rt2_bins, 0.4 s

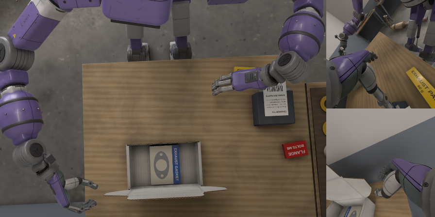R 642 -221 957, 15 84 -53, 98 -18 0, 32, tips 15 23 124, 21 70 125, 4 70 125, -13 71 122. L 334 248 903, 21 -3 -98, 9 100 -1, 96, tips 15 31 112, 21 -123 112, 3 -125 113, -12 -125 110. Base. Camera 508 3 2057, -10 0 -99, 5 100 -1

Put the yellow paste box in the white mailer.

0 128 128 128 128 128 128 170 128 128 128 128 128 128 128 128 128 128 128 128 87 172 114 129 119 125 0 128 128 128 128 128 128 128 128 128 128 128 128 128 128 128
